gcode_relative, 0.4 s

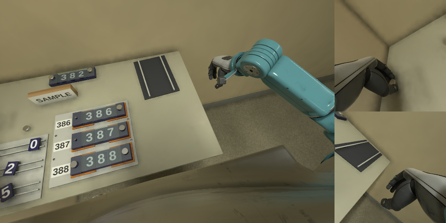R 454 -288 97, -1 0 -100, 100 0 -1, 30, tips 15 24 124, 21 69 126, 4 69 125. L 543 587 17, 2 1 -100, -87 -50 -2, 16, tips 15 -32 124, 21 -63 125, 4 -63 125. Base. Camera 134 -16 556, 46 -12 -88, -25 -97 0

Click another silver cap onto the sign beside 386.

T1 G91 G1 X0.0 Y0.0 Z0.0 A0.0 B0.0 C0.0 S30.2
T2 G91 G1 X-1.4 Y-4.9 Z21.6 A0.0 B0.0 C-0.2 S0.1
T2 M100 (thumb) 0.3 1.1 0.1
T2 M100 (index) 0.1 0.3 0.5
T2 M100 (middle) -0.4 1.9 0.2
